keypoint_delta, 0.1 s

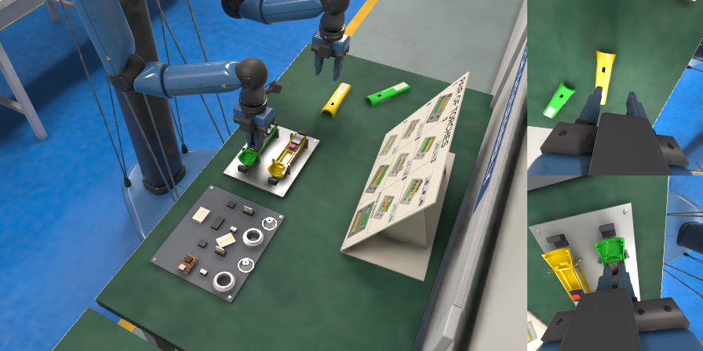R -41 891 890, 0 100 0, -87 0 49, 13. L 168 839 1123, 0 100 0, -88 0 48, 46. Base. Camera 940, -2 75 66, 100 2 0

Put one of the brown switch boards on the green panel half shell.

R500500501511501493488501506 L500500500500500500500500500 B500500500
